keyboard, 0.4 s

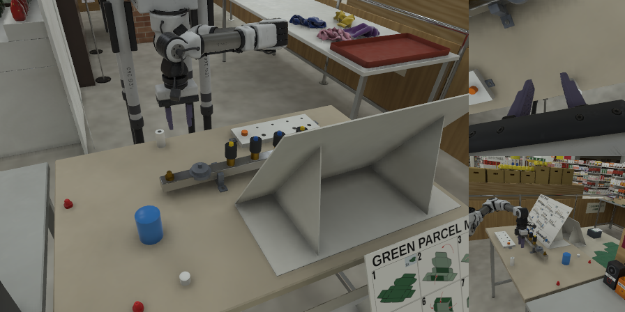R -150 514 846, 1 100 0, -94 1 -35, 44. Base. Camera 1482, 1 60 80, 100 -2 0

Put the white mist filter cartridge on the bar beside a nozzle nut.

> a60 f24 w41 q1
